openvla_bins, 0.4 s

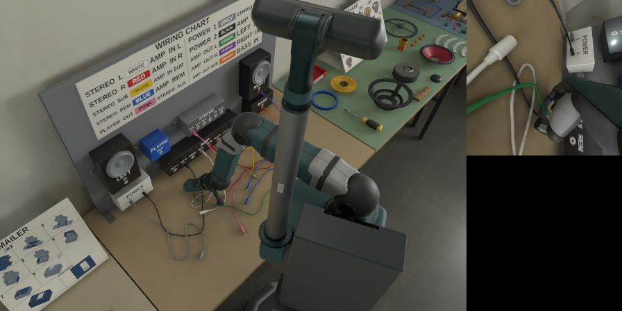R -154 129 1616, 2 9 100, -100 5 1, 1, tips 17 34 106, 18 58 108, 6 44 69. Base. Camera 1326, 0 -64 -77

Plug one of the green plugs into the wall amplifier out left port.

127 127 128 156 112 122 0 128 128 128 128 128 128 128 128 128 128 128 128
